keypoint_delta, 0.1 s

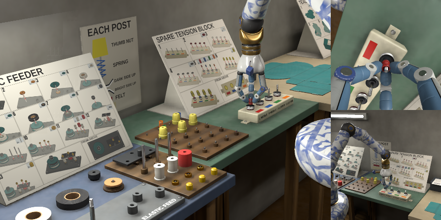R 256 515 1586, 1 100 0, -75 1 66, 6, tips 0 -14 146, 11 8 146, -5 3 145. Base. Camera 582, -1 32 95, 100 4 0

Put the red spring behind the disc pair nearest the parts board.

R500503500495500504504500496t500504498i495494497m502499499 B500500500
